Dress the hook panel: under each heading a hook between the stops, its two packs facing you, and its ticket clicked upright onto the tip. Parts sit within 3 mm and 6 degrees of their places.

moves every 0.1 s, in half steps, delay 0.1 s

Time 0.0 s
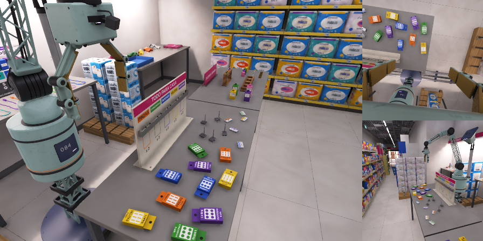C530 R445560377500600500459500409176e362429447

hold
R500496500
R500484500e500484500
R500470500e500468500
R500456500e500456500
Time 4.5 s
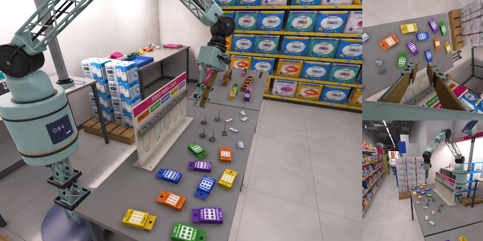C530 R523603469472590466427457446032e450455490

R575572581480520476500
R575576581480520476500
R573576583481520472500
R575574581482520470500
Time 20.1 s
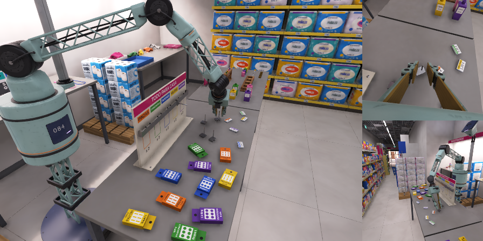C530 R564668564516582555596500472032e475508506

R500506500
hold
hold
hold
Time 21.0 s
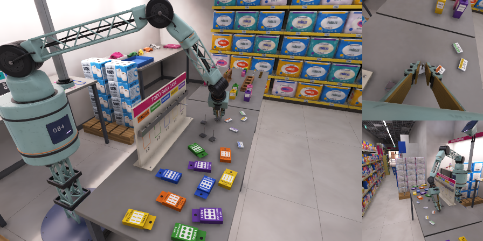C530 R564670564517582555596500471012e475510506

hold
hold
hold
R500494500
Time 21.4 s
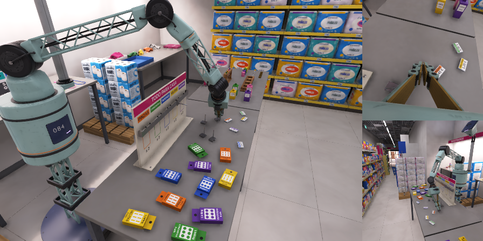C530 R564670564517582555596500471003e475510506

R500486500
R491464496503504510500
R477436494511510525500
R463414486519516541500
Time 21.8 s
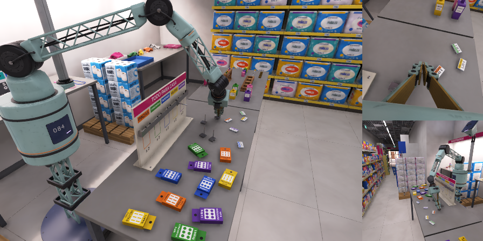C530 R563665563515581556595504469003e474507506

R450410481524520555500
R440414477527522562500
R434420475525520568500
R433424476523518571500
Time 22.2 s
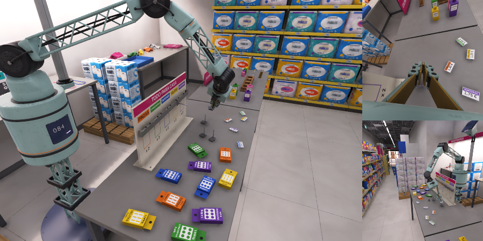C530 R552647560497574567580542457003e473499497

R430430477519516573500
R428434477516514573500
R425436478512512575500
R422440481509508576500
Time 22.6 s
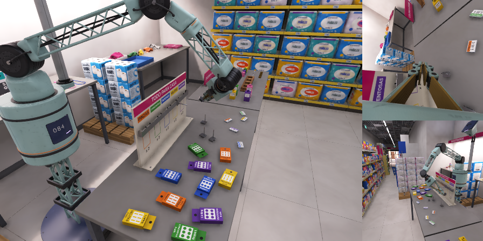C530 R535630554471557577537581454003e474501487

R420444484505504578500
R421454490503502574500
R424468496501498567500
R436482503501496550500
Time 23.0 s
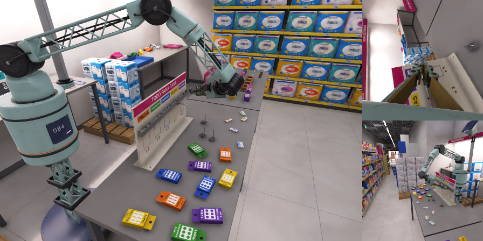C530 R519621552451537579491588453003e476507485

R459494505500496530500
R479498505502498514500
R490500503501498506500
hold
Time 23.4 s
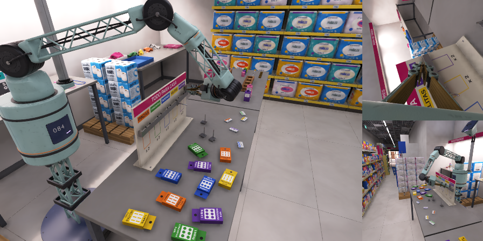C530 R513620553446530578480586454003e477510485

R500500500
hold
R500506500
R500514500
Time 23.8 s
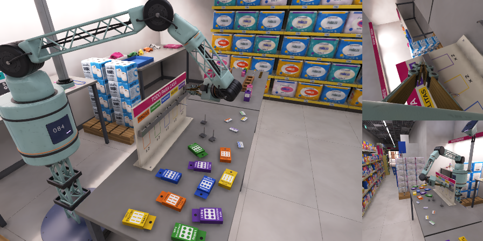C530 R513620553445530578480586453003e477510486

R498520499
R498520499
R497522500500502500500
R499524502
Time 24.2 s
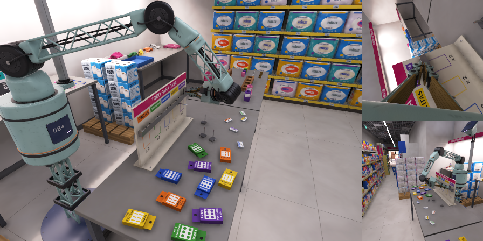C530 R513625553445529578480586453003e478514485

R499530502
R500536500502500501500
R500534500
R500522500
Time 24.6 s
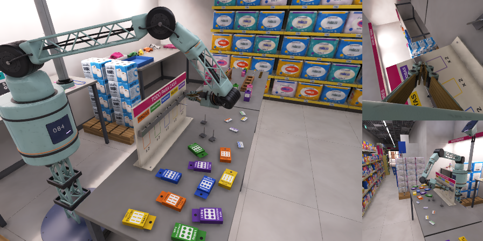C530 R513631553445529578479586454003e479518485

R498510499500502500500
hold
hold
R500502500500498500526
